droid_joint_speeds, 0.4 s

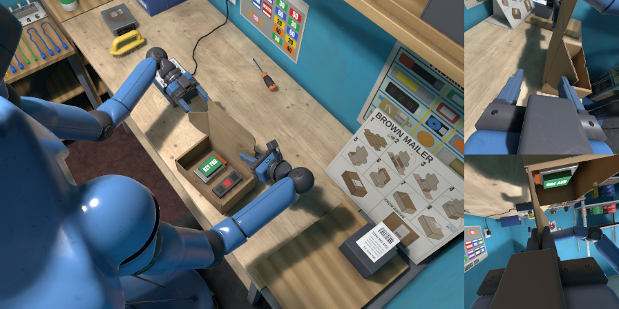R joints 13 16 86 66 -105 95, 526 -116 172, 2 90 -43, -100 2 0, 10. L joints 12 25 72 65 -106 -90, 568 123 173, -3 -90 -43, -100 3 0, 69. Torso joints 818. Base. Camera 55 -467 1188, 38 33 -87, 66 -75 0

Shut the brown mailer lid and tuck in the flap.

[0.00, 0.00, 0.00, 0.00, 0.00, 0.00, 1.00, -0.19, -0.34, 0.52, 0.02, 0.11, 0.24, 0.32, 0.000, 0.000, 0.000, 0.000]
